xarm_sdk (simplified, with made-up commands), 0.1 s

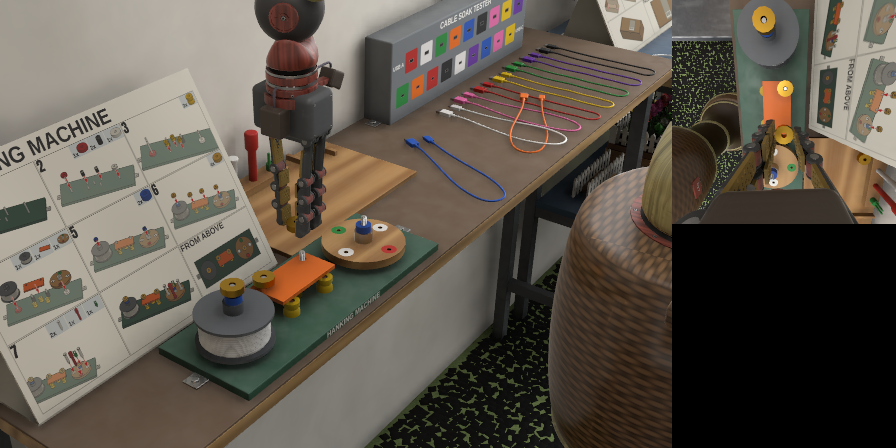R 495 236 120, -1 0 -100, 100 -1 -1, 27. Base. Camera -178 1136 761, 48 -71 -51, -83 -56 0
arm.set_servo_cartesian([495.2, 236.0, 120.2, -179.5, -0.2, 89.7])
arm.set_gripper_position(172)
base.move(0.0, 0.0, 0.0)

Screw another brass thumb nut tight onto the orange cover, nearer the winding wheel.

arm.set_servo_cartesian([496.2, 233.6, 115.4, -179.6, -0.8, 89.7])
arm.set_gripper_position(1)
